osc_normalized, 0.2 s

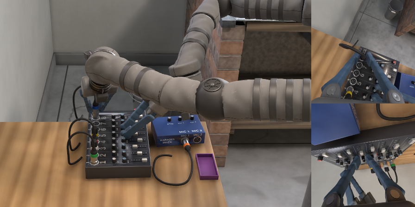R 630 -11 883, 64 12 -76, -19 98 0, 17. L 739 -87 907, 21 -48 -85, -92 -39 0, 17. Camera 457 1151 1727, 7 -84 -54, -99 -10 4

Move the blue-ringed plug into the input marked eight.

[0.000, 0.000, 0.000, 0.000, 0.000, 0.000, 0.72, -0.002, 0.001, -0.007, 0.000, 0.000, 0.000, 0.99]
